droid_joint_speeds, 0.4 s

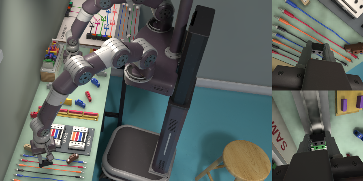R joints -27 56 31 66 0 26 105, 455 17 54, 0 0 -100, -98 -22 0, 37. L joints 55 65 16 66 0 32 -109, 340 584 66, 0 0 -100, -81 -58 0, 29. Torso joints 803. Base. Camera -127 1296 1378, 12 -69 -72, -95 -28 11

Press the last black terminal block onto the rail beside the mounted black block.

[0.00, -0.05, 0.00, 0.04, 0.00, 0.01, 0.00, 0.61, -0.26, -0.65, 0.22, 0.63, 0.01, -0.19, 0.09, 1.00, 0.000, 0.000, 0.000, 0.000]
